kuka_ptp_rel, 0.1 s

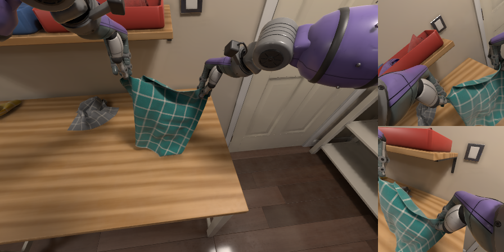R joints 124 53 -102 111 74 -41 66, 541 -83 1035, -5 44 -90, 99 17 3, 0, tips 15 39 125, 22 47 125, 8 49 126, -12 44 120. L joints 128 45 -86 112 70 -81 62, 533 113 1119, 2 0 -100, -99 12 -2, 0, tips 15 -38 125, 20 -52 126, 4 -46 123, -12 -47 122. Torso joints 439. Base. Head -6 49. Camera 161 -8 1320, 66 -7 -75, -10 -99 0

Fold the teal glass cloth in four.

R: PTP_REL {A1 2.75, A2 -1.04, A3 -1.16, A4 0.16, A5 0.47, A6 -2.17, A7 -0.06}
L: PTP_REL {A1 0.08, A2 0.43, A3 -0.14, A4 -0.05, A5 0.21, A6 0.62, A7 -0.88}
SET_torso({t1 -0.8})
